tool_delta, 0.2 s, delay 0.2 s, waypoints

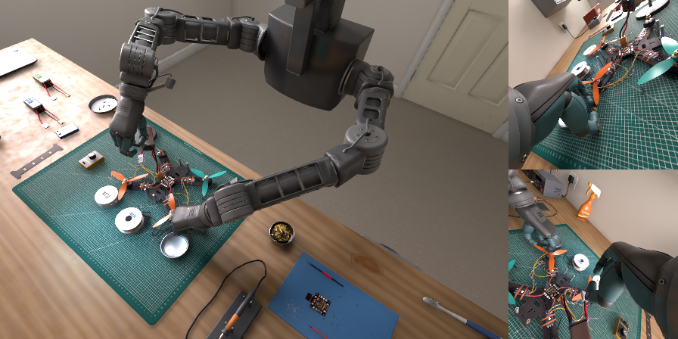R -282 571 507, -2 100 -8, -28 -9 -96, 8, tips 17 31 106, 18 64 108, 7 44 74, -10 40 66. L -142 713 354, -10 99 2, 99 11 -9, 7, tips 17 -30 106, 18 -62 108, 7 -43 74, -10 -41 66. Base. Camera 1596, 4 78 62, 100 -5 0

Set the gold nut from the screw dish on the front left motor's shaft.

R500500500500500500501t500500500i500500500m500500500r500500500 L500500503500500500498t500498499i500500500m500500501r500500500 B500501500
